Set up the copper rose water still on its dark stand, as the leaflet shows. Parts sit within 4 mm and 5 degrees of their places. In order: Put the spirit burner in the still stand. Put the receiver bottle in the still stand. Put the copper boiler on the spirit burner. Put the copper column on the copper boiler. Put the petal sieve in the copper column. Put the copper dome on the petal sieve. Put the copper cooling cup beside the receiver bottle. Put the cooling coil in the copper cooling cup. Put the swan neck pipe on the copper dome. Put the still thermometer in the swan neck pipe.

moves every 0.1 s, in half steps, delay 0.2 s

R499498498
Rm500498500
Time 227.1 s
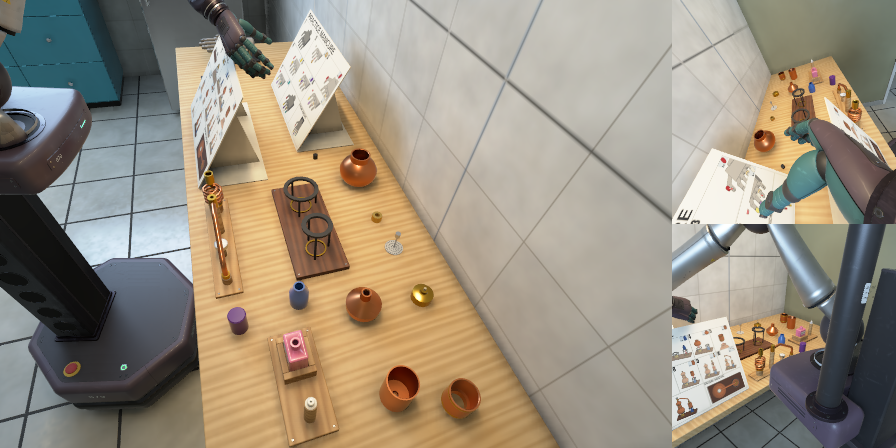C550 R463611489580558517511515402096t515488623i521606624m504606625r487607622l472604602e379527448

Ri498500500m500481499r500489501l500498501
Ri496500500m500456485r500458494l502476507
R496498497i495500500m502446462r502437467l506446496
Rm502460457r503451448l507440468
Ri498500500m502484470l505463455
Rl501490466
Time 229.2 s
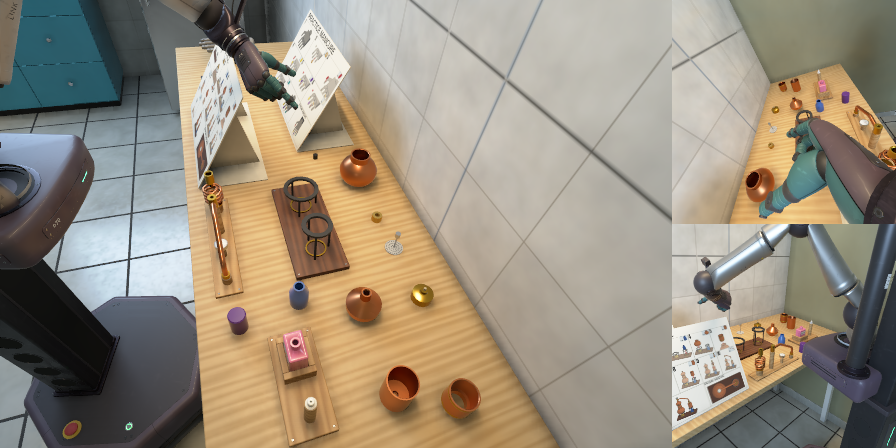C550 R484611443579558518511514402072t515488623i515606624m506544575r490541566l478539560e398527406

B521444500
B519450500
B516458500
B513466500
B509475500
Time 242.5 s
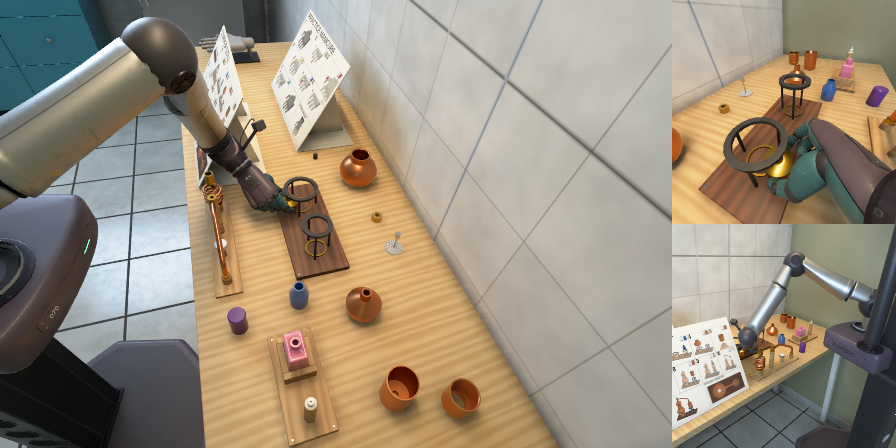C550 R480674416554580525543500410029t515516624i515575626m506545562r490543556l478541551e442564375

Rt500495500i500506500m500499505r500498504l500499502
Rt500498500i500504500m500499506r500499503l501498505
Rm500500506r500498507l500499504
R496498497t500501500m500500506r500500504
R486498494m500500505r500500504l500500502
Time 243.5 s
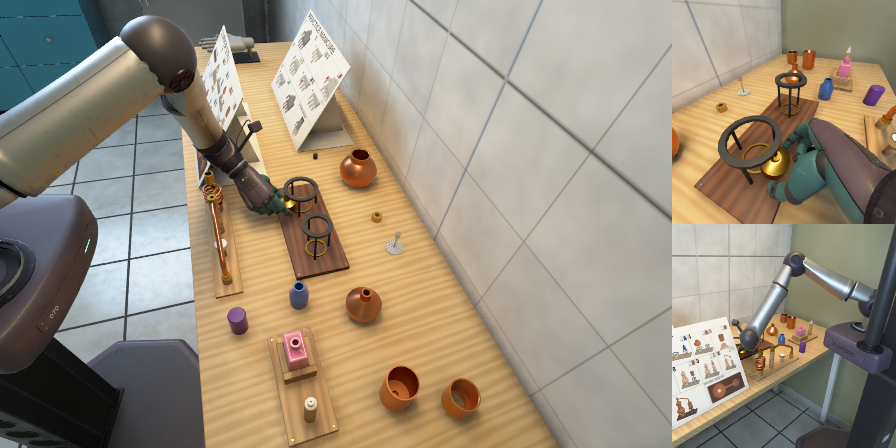C550 R477675415554580525543500410036t515512624i515582626m506543574r490541564l478540557e441564375

R494498496r500499501l501500501
hold
Rl501499501
hold
Rt500512500i500488500
hold
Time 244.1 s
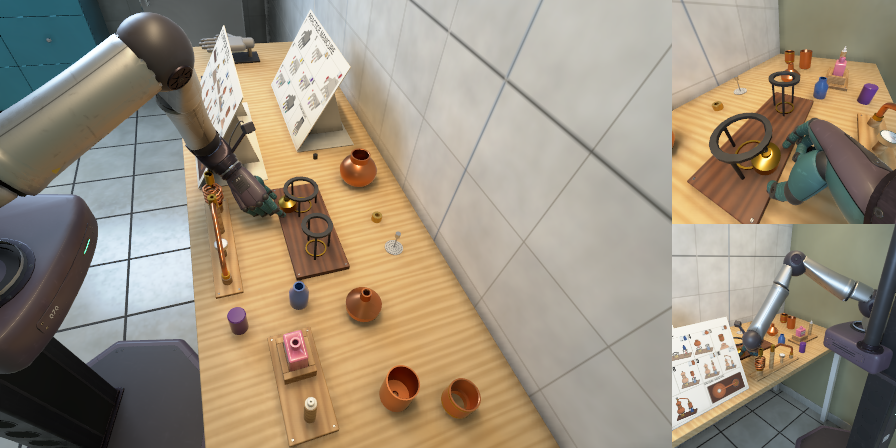C550 R474675414554580525543500410036t515512624i515582626m506544574r490540566l479539560e440563376

Rt500511500i500488500
Rt500503500
Rt500503500
Rt500501499i500496499
Rt501506498i501492498m500500499r500500499l500500499
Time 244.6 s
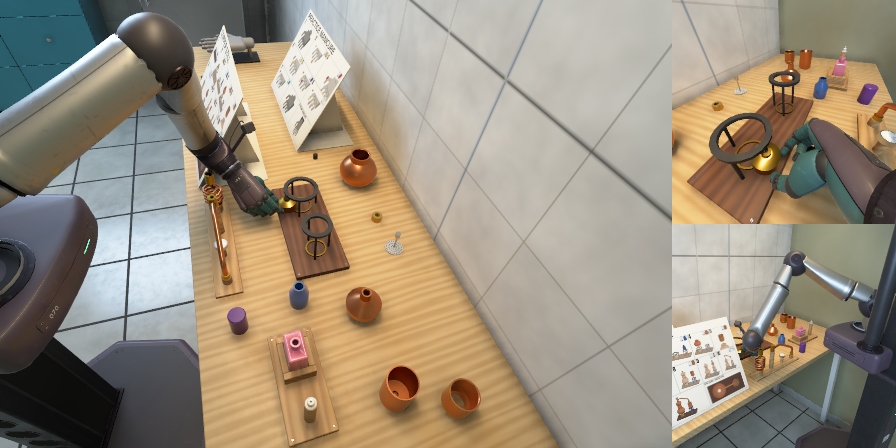C550 R474675414554580525543500410017t515524625i515568626m506544574r490540566l479539560e440563376

Rt500502500i500499500m500500501r500501500
R504498500i500502501m500500501r500501500
R513498503i499504501r500500501
R521500505l500500501
R525500505
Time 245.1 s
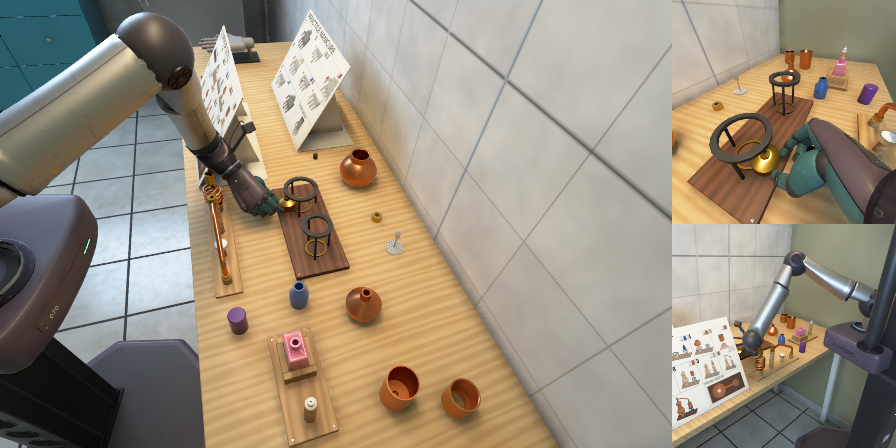C550 R474675414554580525543500410012t515527624i516565626m506543575r490541566l479539559e441563376

R528500506
R528498506
R526498507
R526498507
R521498505
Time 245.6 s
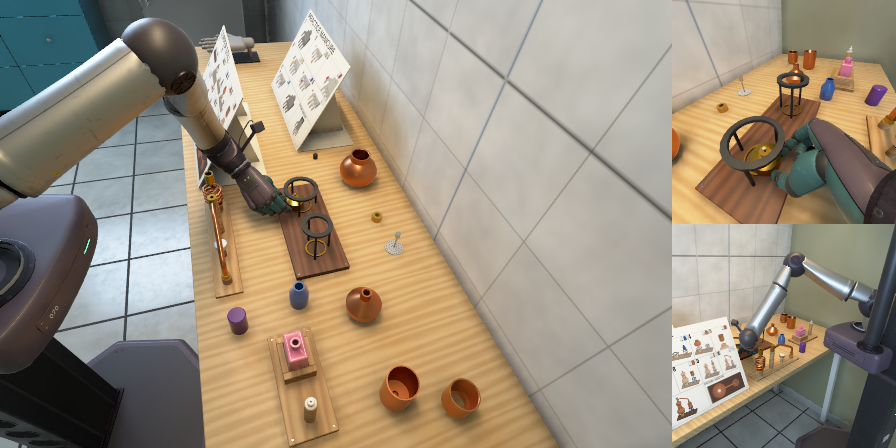C550 R480675415554580525542500409013t515527624i515567626m506544575r490540566l479539560e442564375

hold
hold
R502498499
hold
hold
hold
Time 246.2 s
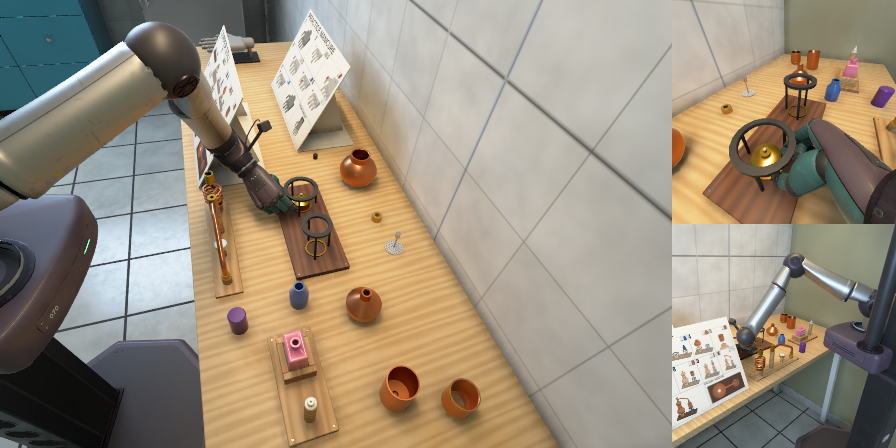C550 R483675416554580525543500410013t515527624i515567626m506544575r490540566l479539560e443565375

Ri500499499
hold
hold
hold
R485478492t500494500i500507500
R472456485t500481500i500521500
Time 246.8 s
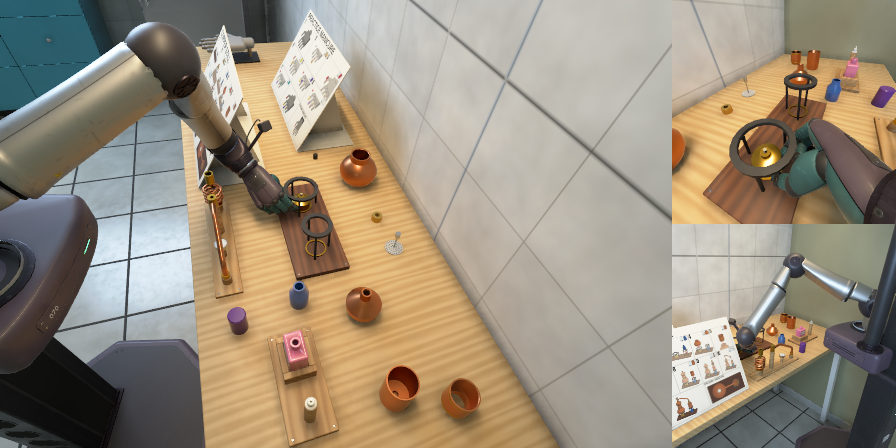C550 R483675417554580525543500410013t515527624i515566625m506544575r490540566l479539560e443565375

R453430468t500483500
R441416449498498501500i500510500
R443422421498496501500i500501500
R452436394498492501500
R463452376498490501500
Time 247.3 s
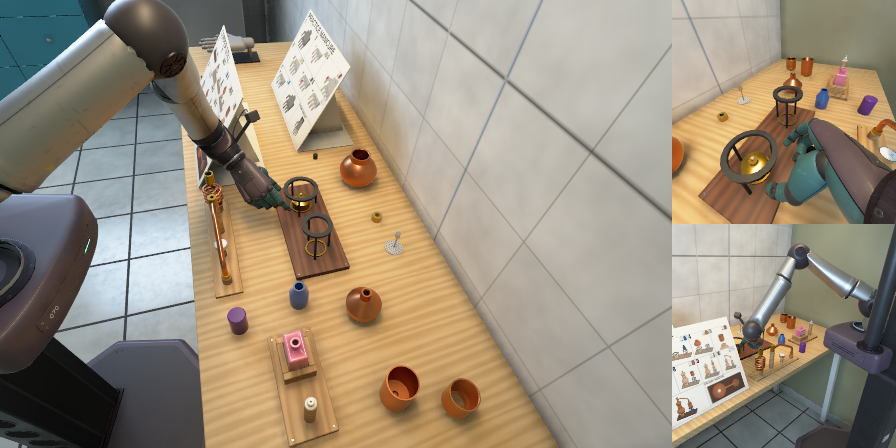C550 R476665411554580526543500410040t515510624i515586625m506544575r490540566l479539560e441556371

R473464364499490503500
R483474357499490503500
R493484354497488504500
R506494354497488504500
R520504356496488502500
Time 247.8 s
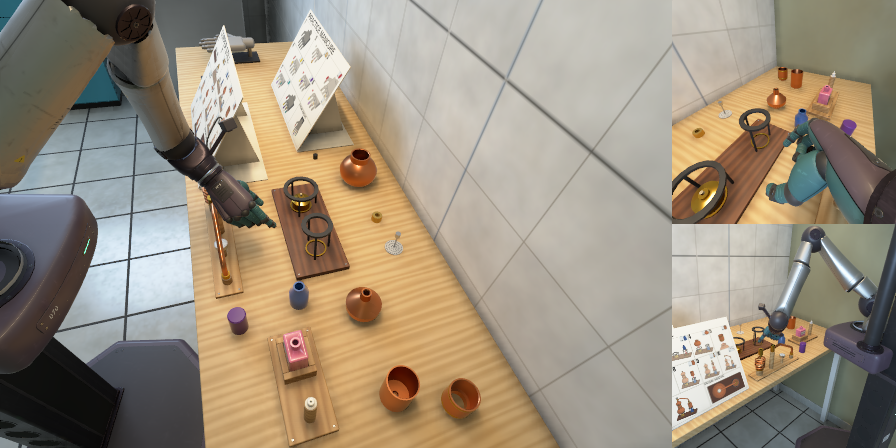C550 R470656387551581529549500413041t515509624i515585625m506544575r490540566l479539560e439540358

R531512360499488503500
R542518363499488503500
R547522370499488503500
R548524380499490503500
R541522402498492501500
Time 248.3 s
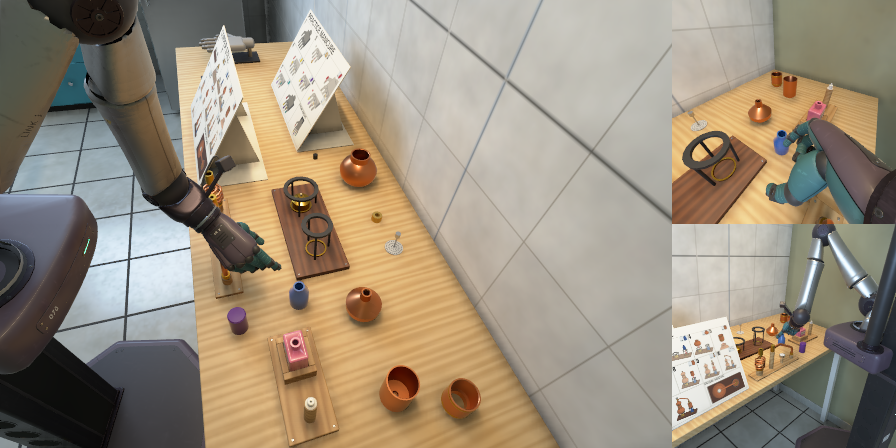C550 R476658359547582532557500418041t515509624i515585625m506544575r490540566l479539560e441533344

R533518426498494501500
R520510454
hold
hold
hold
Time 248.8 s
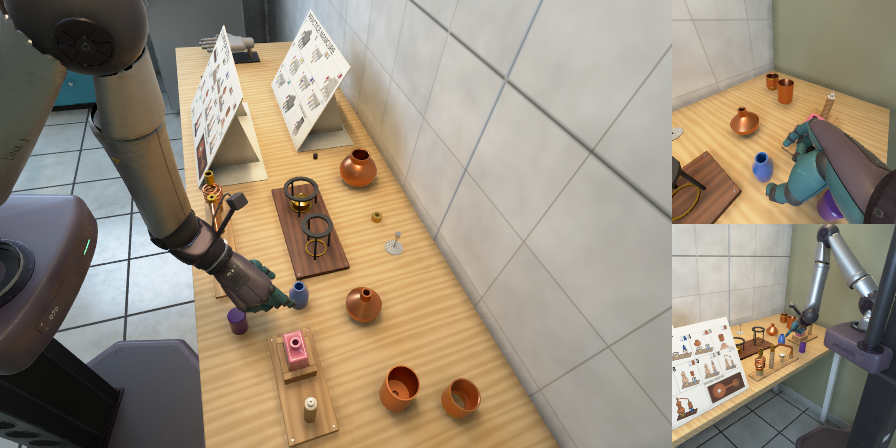C550 R483662343544583534561500421041t515509624i515585625m506544575r490540566l479539560e447535333

hold
R506514504
R513528509502500499500
R521544514
R524550517
R524550517
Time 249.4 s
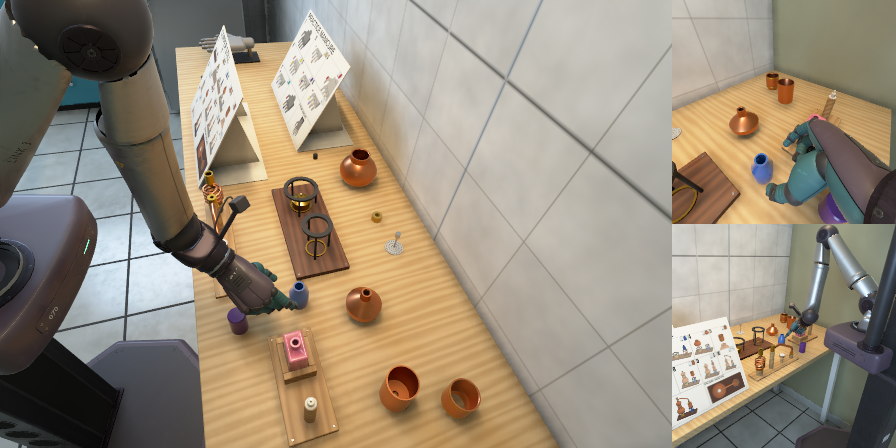C550 R484664343544583534561500421041t515509624i515585625m506544575r490540566l479539560e449537333

R524546517
R521538514
R516530510
R509518505
hold
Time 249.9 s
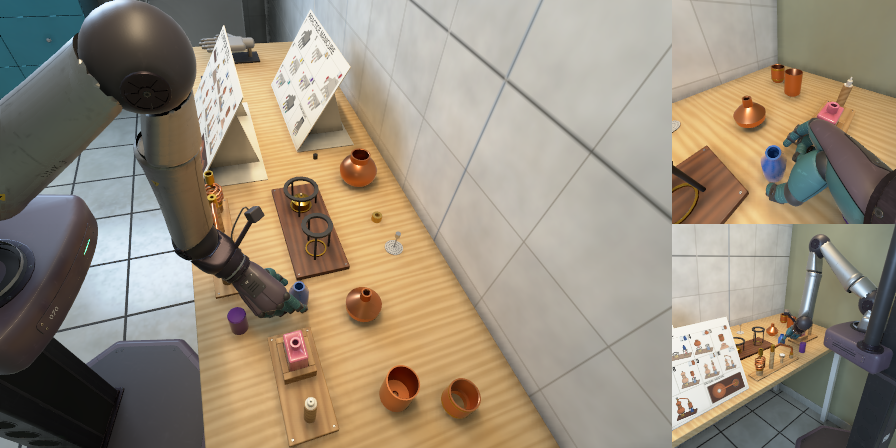C550 R490673347545583534561500421041t515509624i515585625m506544575r490540566l479539560e455546336

R500502500
hold
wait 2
Rt500505500i500495500
hold
Rt500505500i500495500
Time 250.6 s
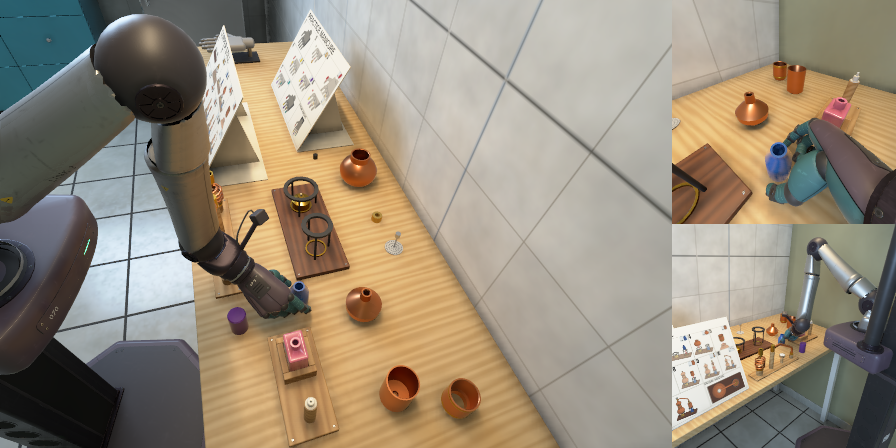C550 R491676348545583534561500421041t515509624i515585625m506544575r490540566l479539560e456549337

Rt500504500i500495500
Ri500495500
Rt500503500i500495500
Rt500504500i500495500
Rt500504500i500495500
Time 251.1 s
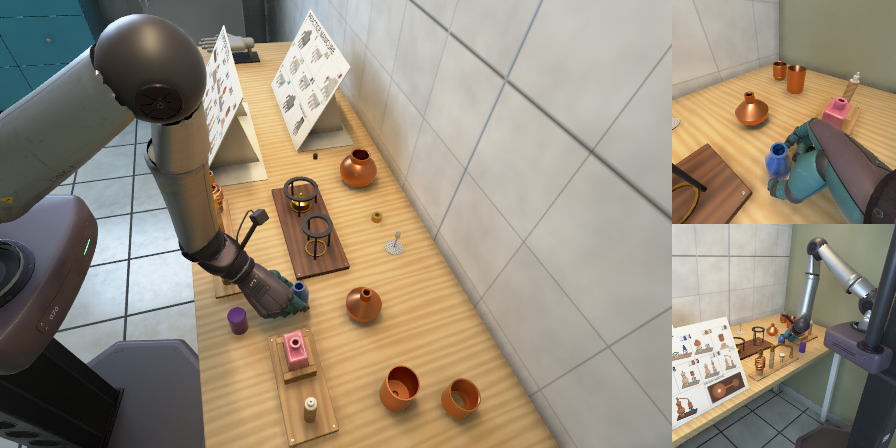C550 R491676348545583534561500421030t515515624i515577625m506544575r490540566l479539560e456549337

Rt500504500i500495500
Rt500505500i499500500
Rt500504499i500496499m500500499r500500499l500500499
Rt501508498i501491498m500500497r500500497l500501498
Rt501513497i502485496l501500497
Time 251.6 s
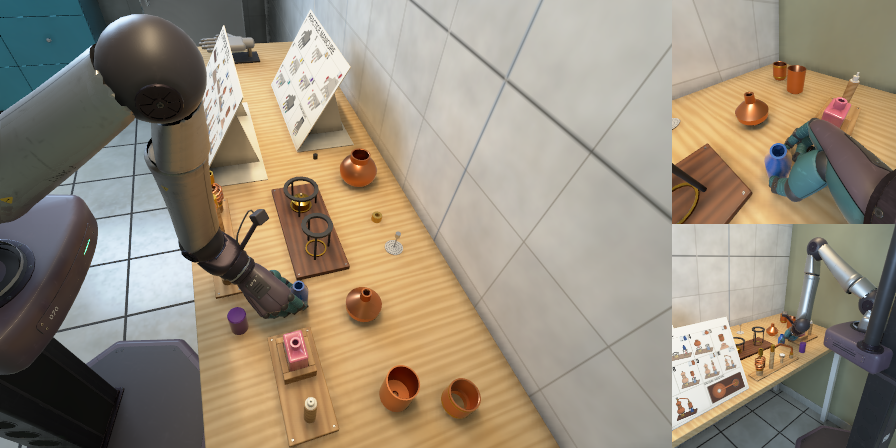C550 R491676348545583534561500421024t515519625i515572626m506544575r490540566l479539560e456549337

Ri502486497m500500497r500500497l501501497
R499494498t501514497i502486497m500500497r500500497
R499476498500502500500m500500497r500500497l501500498
R496454502500506500500m500500497r500500497l500500498
R491440527500516500500m500500497r500500497l500500498
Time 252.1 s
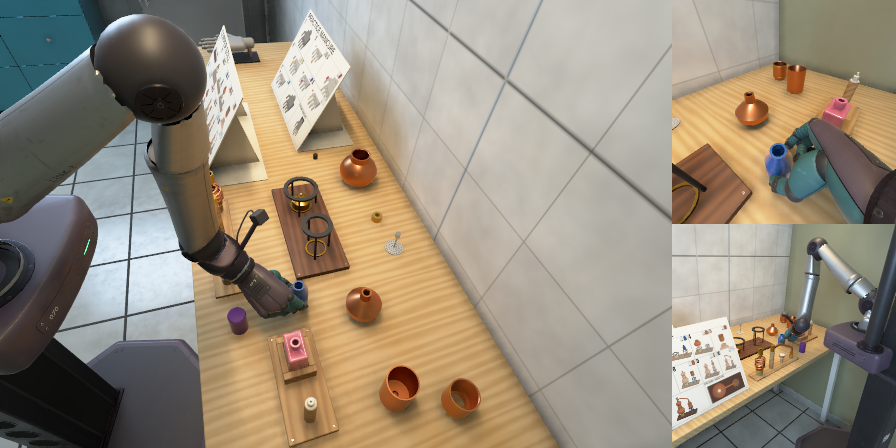C550 R491676348545583534561500421022t515520624i515571625m506544570r490540562l479540556e456549337

R484438557502524499500
R476452592502532499500m500500497r500501497l500501498
R474468613500536500500
R469484622501534502500t501513498m500500497l500501498e482516571
R469492618501532502500m500501498r499501499e490528565
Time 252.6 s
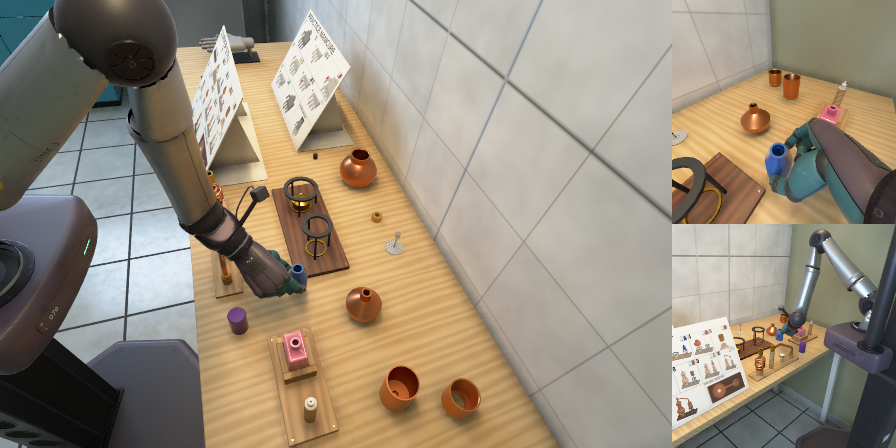C550 R489666355549582529552500414022t515521624i515571625m506544566r491540558l479540553e449540341

R472498596501526502500
R479498571501520502500
R487498542t501514497r500502499l500501499
R492498520
hold
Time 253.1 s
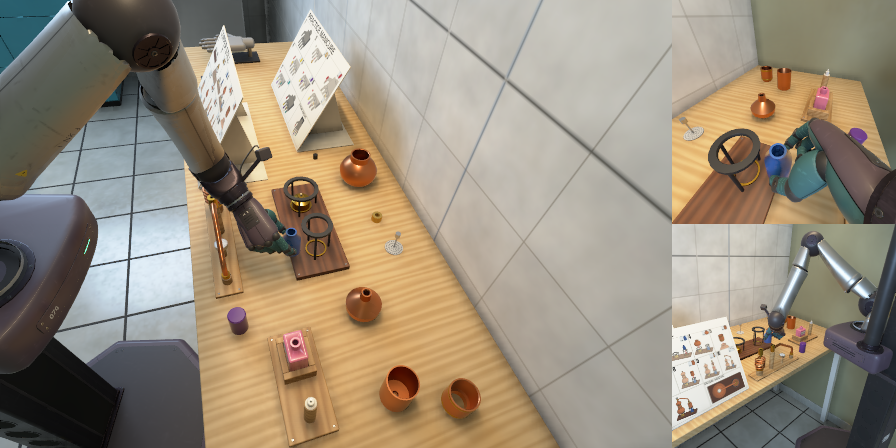C550 R485664376553583519533500406023t515520624i515570625m506545563r490542557l478541551e446544353

R498498501
hold
hold
hold
R506512499
R515524499
